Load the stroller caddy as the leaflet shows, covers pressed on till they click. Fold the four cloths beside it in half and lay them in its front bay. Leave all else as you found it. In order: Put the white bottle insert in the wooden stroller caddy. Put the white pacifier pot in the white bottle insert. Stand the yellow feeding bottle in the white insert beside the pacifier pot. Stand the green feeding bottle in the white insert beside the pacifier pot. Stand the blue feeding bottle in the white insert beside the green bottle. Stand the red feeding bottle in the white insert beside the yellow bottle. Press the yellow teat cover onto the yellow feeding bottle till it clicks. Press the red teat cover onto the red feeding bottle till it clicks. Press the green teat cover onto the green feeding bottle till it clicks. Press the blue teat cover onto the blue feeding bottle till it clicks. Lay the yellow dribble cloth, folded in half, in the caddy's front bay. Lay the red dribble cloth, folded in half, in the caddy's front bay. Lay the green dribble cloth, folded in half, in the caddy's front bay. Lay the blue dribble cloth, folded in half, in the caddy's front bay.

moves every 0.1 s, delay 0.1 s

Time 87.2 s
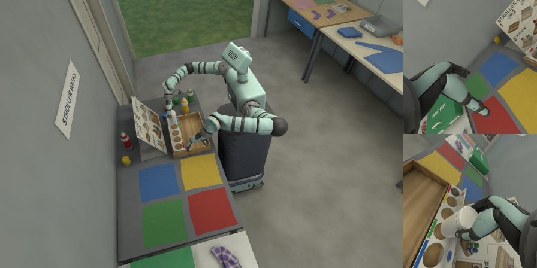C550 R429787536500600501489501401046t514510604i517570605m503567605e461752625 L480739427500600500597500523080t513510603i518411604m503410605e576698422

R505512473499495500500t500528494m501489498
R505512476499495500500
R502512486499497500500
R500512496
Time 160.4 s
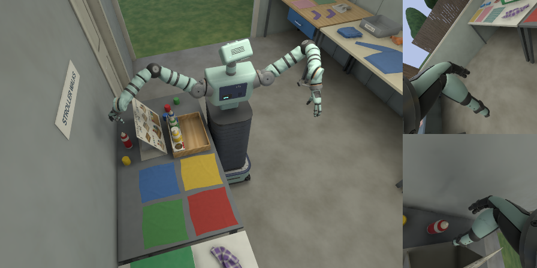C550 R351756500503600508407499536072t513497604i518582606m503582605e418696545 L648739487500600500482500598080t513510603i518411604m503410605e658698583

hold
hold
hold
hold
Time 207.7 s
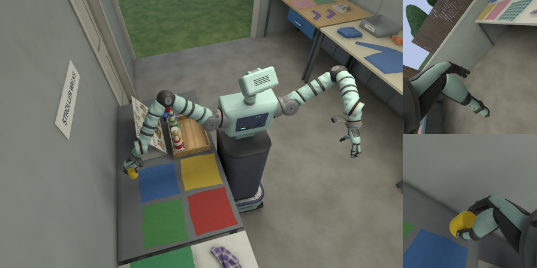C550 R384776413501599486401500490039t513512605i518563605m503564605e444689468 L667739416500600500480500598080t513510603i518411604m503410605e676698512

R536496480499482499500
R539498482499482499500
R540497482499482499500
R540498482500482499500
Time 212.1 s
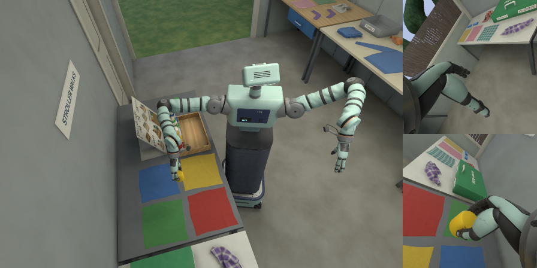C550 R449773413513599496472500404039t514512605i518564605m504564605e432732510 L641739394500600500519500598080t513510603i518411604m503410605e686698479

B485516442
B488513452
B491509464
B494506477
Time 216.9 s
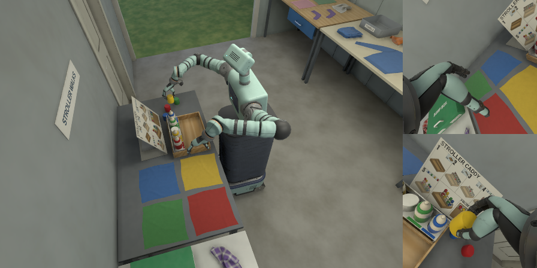C550 R426773562505599487404500471039t514512604i518564605m504564605e476745642 L482739422500600500597500523080t513510603i518411604m503410605e578698416

R508499462500496500500
R508499462500497501500
R509501461500497501500
R509501461500497500500e484509467
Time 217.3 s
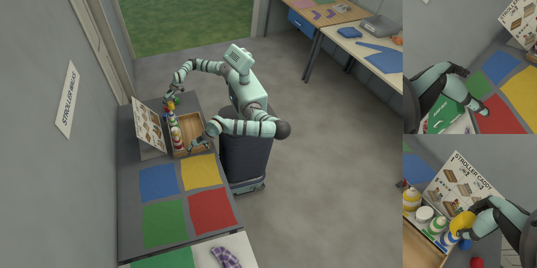C550 R429773544505599488406500466039t514512604i518564605m504564605e467748628 L482739422500600500597500523080t513510603i518411604m503410605e578698416

R508501462500498500500
R509502461500498501500
R509502461500498501500
R509502462500498500500
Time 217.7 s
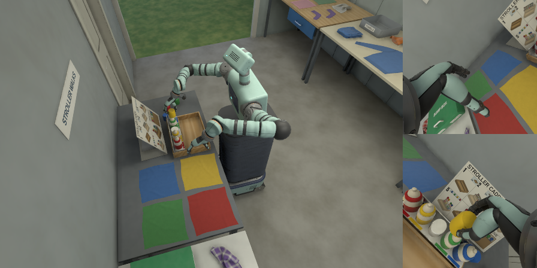C550 R432775527505599489407501463039t514512604i518564605m504564605e461749612 L482739422500600500597500523080t513510603i518411604m503410605e578698416

R509502462500497500500
R509501462500497501500
R508502465500498501500
R506506478
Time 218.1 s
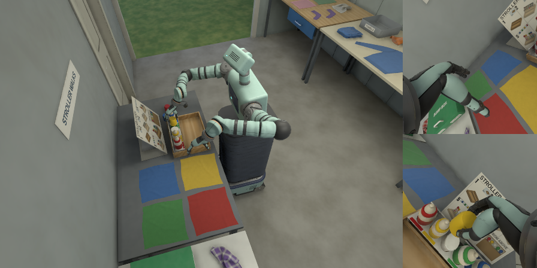C550 R434776511505599490409501460039t514512604i518564605m504564605e458749600 L482739422500600500597500523080t513510603i518411604m503410605e578698416

R504510490
R502512496
R502512498
R501507499
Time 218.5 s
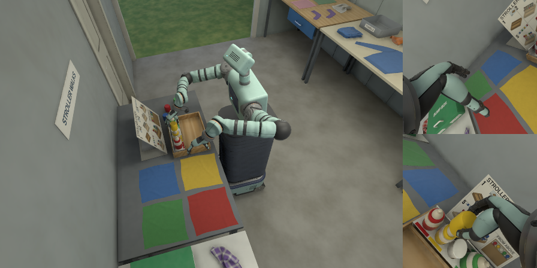C550 R436782505505599490409501459039t514512604i518564605m504564605e459753593 L482739422500600500597500523080t513510603i518411604m503410605e578698416

hold
hold
hold
R501498502
hold
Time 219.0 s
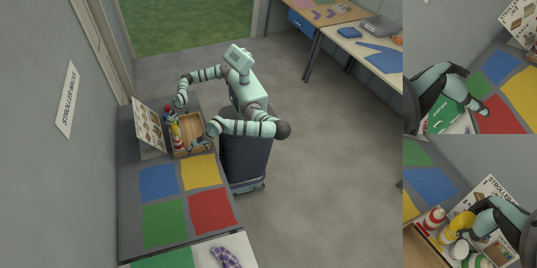C550 R436783505505599490409500459039t514512604i518564605m504564605e459753593 L482739422500600500597500523080t513510603i518411604m503410605e578698416

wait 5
R501498502
hold
R500499502
R500500503
R500501503
R501503502
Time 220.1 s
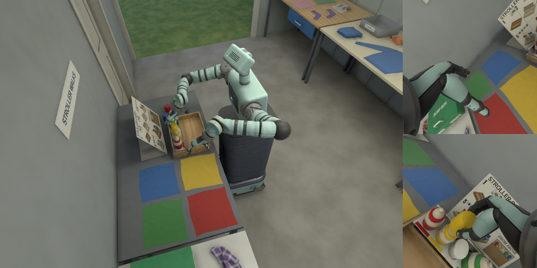C550 R435783506505599490409500459039t514512604i518564605m504564605e459754594 L482739422500600500597500523080t513510603i518411604m503410605e578698416

R501504501
R501503501
R501503501
R501504501
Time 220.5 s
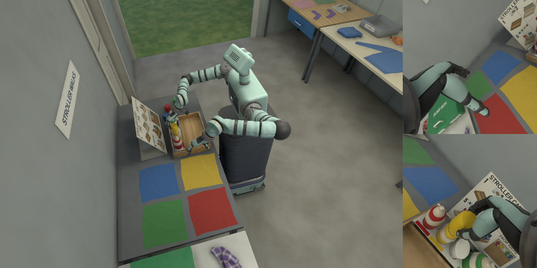C550 R435785506505599490409500459040t514512604i518564605m504564605e459755594 L482739422500600500597500523080t513510603i518411604m503410605e578698416

R501504501
R501504501
R501504502
R501504502
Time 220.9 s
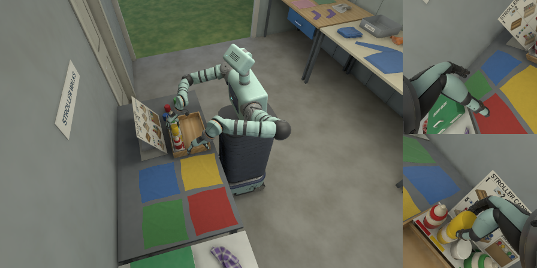C550 R435787506505599490409500459041t514510604i519564605m503564605e459756594 L482739422500600500597500523080t513510603i518411604m503410605e578698416

R500504501
R501504501
R501504501
R501504501
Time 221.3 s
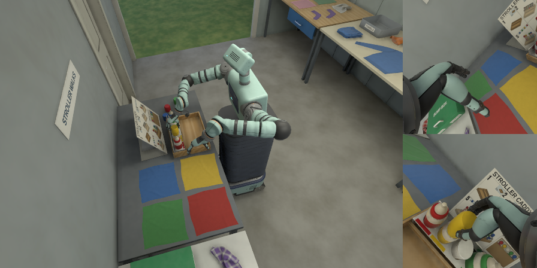C550 R435790506505599490409500459042t514510604i519564605m503565605e460758594 L482739422500600500597500523080t513510603i518411604m503410605e578698416

R501504501
R501504501
R501504502
R501504502
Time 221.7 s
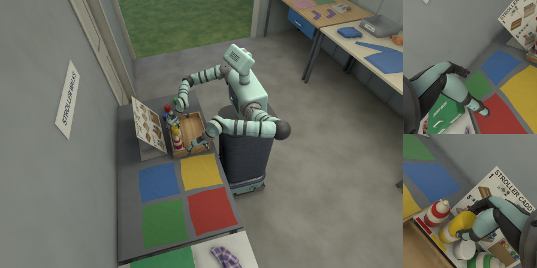C550 R435793506505599490409500459042t514510604i519564605m503565605e460760594 L482739422500600500597500523080t513510603i518411604m503410605e578698416

R501503501
R501503501
R501504501
R501505501
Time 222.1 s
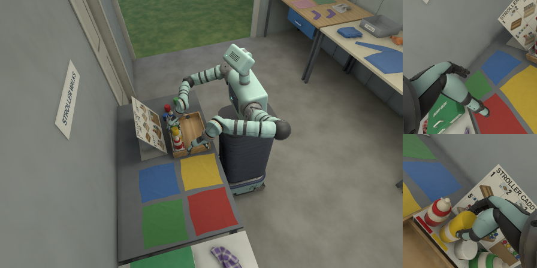C550 R435795506505599490409500459042t514510604i519564605m503565605e461761594 L482739422500600500597500523080t513510603i518411604m503410605e578698416

R501498501
hold
hold
hold
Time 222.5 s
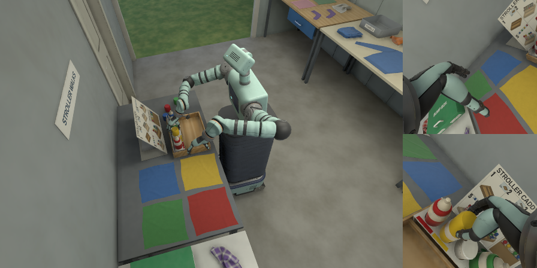C550 R435795506505599490409500459042t514510604i519564605m503565605e461761594 L482739422500600500597500523080t513510603i518411604m503410605e578698416

R501498502
hold
R501499502
R501501501
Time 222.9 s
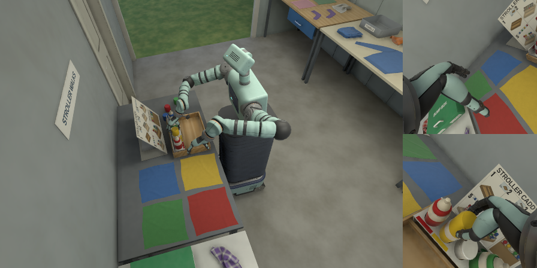C550 R435795506505599490409500459042t514510604i519564605m503565605e461761594 L482739422500600500597500523080t513510603i518411604m503410605e578698416

R501504501
R500506502501500500500
R500506502
hold
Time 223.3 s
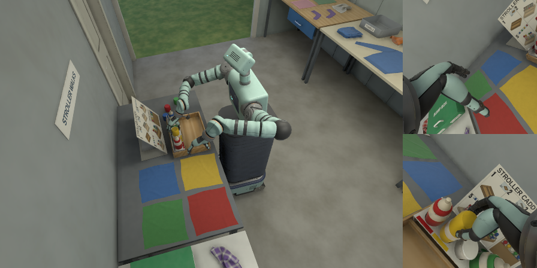C550 R436795506505599490409500459042t514510604i519564605m504565605e461761594 L483739422500600500597500523080t513510603i518411604m503410605e578698416

hold
hold
Rt501536490m500486496
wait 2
R500500502
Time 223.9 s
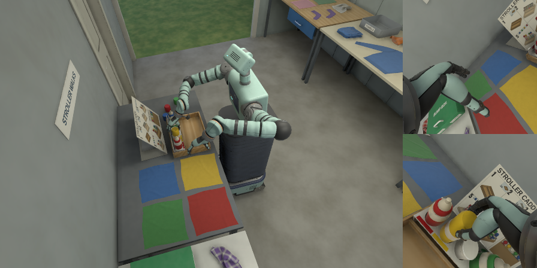C550 R436795505505599490409500459042t514510604i519564605m503565605e461761594 L482739422500600500597500523080t513510603i518411604m503410605e578698416

R500501502
R500501502
R501500503
R501500502
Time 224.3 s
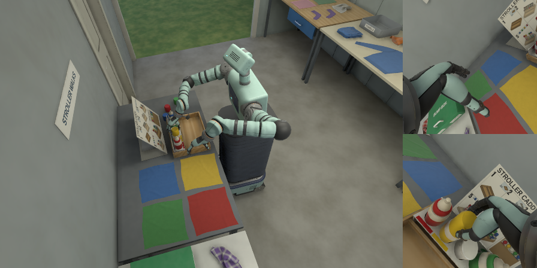C550 R435795506505599490409501459042t514510604i519564605m503564605e461761594 L482739422500600500597500523080t513510603i518411604m503410605e578698416

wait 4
R500498502
R500496502
R501495501
R501494501
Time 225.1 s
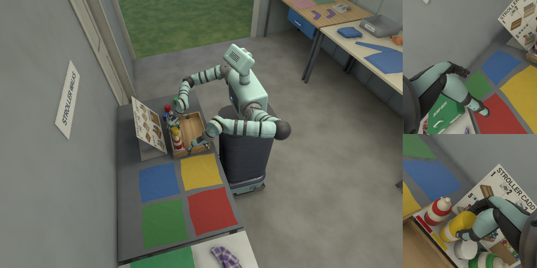C550 R435795506505599491409501459042t513510604i519564605m503565605e460760594 L482739422500600500597500523080t513510603i518411604m503410605e578698416

hold
hold
hold
hold
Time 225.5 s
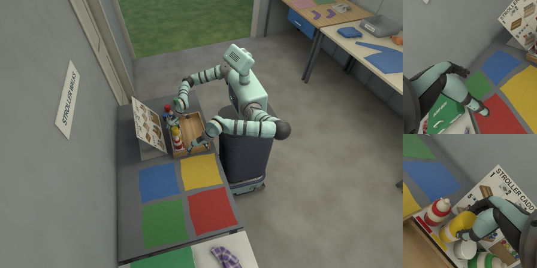C550 R435794506505599491409501459042t513510604i519564605m503565605e460760594 L482739422500600500597500523080t513510603i518411604m503410605e578698416

hold
R501499501
R501501501
R501501502
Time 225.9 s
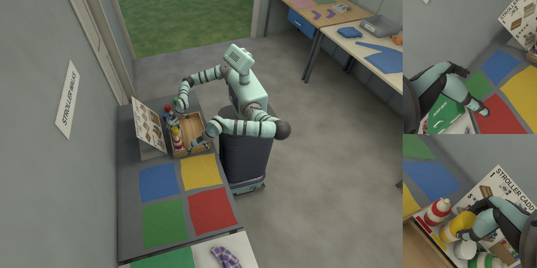C550 R435794506505599491409501459042t513510604i519564605m503565605e461760594 L482739422500600500597500523080t513510603i518411604m503410605e578698416

R501501502
hold
hold
R501499501
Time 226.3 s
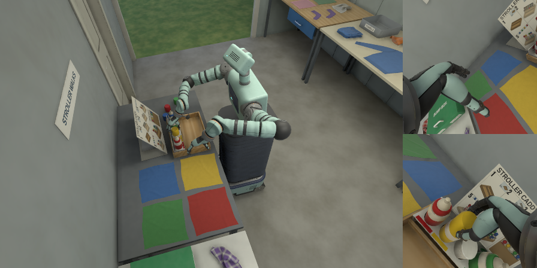C550 R435795506505599491409501459042t513509604i519564605m503565605e461761594 L482739422500600500597500523080t513510603i518411604m503410605e578698416

hold
Rt501528494i499484497m501489497
Rt500510499i499494499m500496499
Rt500499500i500501500m500501500
Rt500499500i500501500m500501500
Rt500499500i500502500m500502500
Rt500499500i500502500m500502500
Rt500495500i500505500m500506500
Rt500492500i500510500m500511500
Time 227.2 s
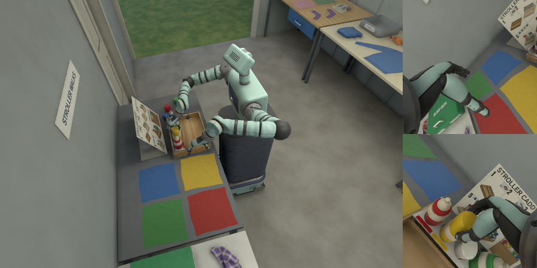C550 R435795506505599491409501459048t513507604i518567605m503568605e461761594 L482739422500600500597500523080t513510603i518411604m503410605e578698416

Rt500489500i500514500m500515500
Rt500493500i499511500m501510500
hold
hold
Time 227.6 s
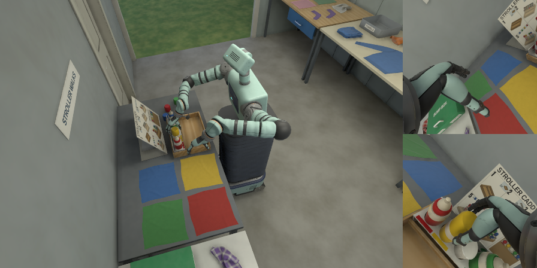C550 R435795506505599491409501459073t513496604i518581606m503582605e461761594 L482739422500600500597500523080t513510603i518411604m503410605e578698416

hold
hold
hold
Rt500501500
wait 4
R501486501t500495500i500504500m500504500
R501474501
R501470501
